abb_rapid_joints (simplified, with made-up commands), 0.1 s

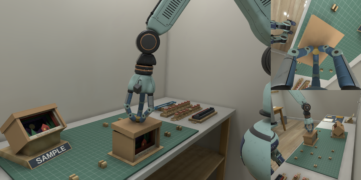R joints -34 22 119 -11 28 44, 357 249 135, 8 4 -100, 100 -1 8, 16, tips 0 -16 147, 14 8 147, -14 8 146. Torso joints 286. Base. Camera -72 778 349, 63 -75 -17, -76 -65 2
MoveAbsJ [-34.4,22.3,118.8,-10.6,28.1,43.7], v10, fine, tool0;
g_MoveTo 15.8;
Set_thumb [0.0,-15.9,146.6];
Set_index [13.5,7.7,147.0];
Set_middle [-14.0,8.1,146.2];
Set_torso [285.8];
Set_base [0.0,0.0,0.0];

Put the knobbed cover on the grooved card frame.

MoveAbsJ [-34.3,22.8,118.7,-11.0,27.7,43.9], v30, fine, tool0;
g_MoveTo 0.6;
Set_thumb [0.0,-6.7,142.4];
Set_index [1.4,-0.2,139.9];
Set_middle [-3.0,2.2,140.2];
Set_base [-0.1,-0.1,0.0];
